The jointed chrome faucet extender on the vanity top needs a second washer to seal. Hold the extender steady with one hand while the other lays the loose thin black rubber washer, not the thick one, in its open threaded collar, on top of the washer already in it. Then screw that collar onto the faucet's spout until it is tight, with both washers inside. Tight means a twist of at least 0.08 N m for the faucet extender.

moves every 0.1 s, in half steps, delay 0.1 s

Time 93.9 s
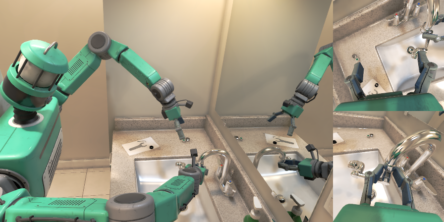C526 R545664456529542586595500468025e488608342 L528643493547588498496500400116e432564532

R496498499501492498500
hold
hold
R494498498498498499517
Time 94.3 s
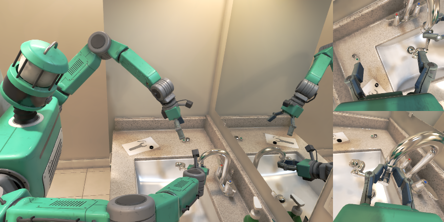C526 R545664456524542588596500473025e488610342 L527643493547588498496500400116e432564532

hold
hold
hold
hold
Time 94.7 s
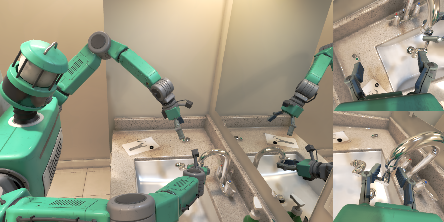C526 R544664456524542587597500474042e488609342 L527643493547588498496500400116e432564532

hold
R499496497
R496490488
R492482476
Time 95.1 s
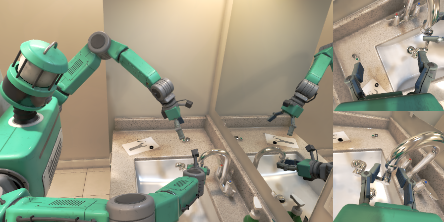C526 R544664456523543587597500474042e488609342 L527643493547588498496500400116e432564532

R488472463
R484466453
R481456443
R479446436
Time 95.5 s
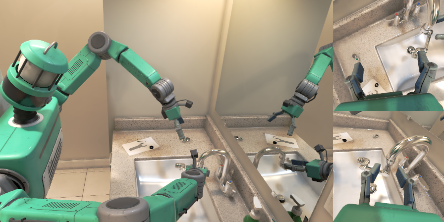C526 R542659447524542587597500474042e485605335 L527643493547588498496500400116e432564532

R479440436e468466445
R480438439e466468449
R484446447e468468460
R485454456e473472470
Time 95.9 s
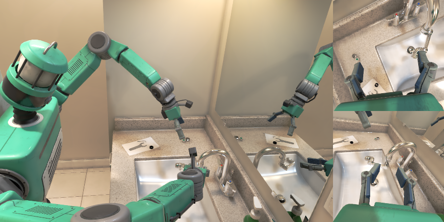C526 R538647433524542587596499474042e478597323 L527643493547588498496500400116e432564532

R489464468e480480480
R491472477e485486488
R494484489500500500500e495494496
hold
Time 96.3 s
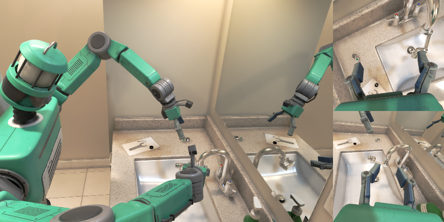C526 R537640426524542587597500474042e473591316 L527643493547588498496500400116e432564532

hold
hold
hold
hold
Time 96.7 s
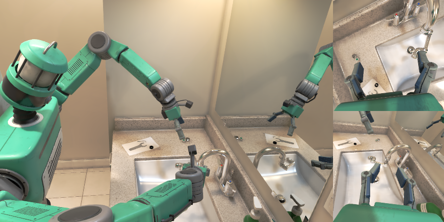C526 R536640426524542587597500474042e472591316 L527643492547588498496500400116e432564532

R497496503
hold
hold
hold
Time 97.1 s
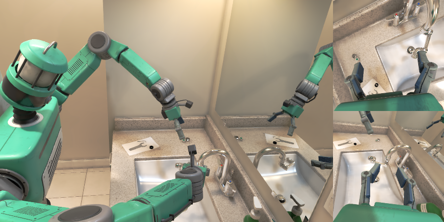C526 R536640427524542587597500474042e472591316 L527643492547588498496500400116e432564532

hold
hold
hold
hold
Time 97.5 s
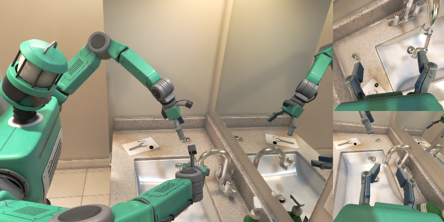C526 R536640427524542587597500474042e472591316 L527643492547588498496500400116e432564532

done
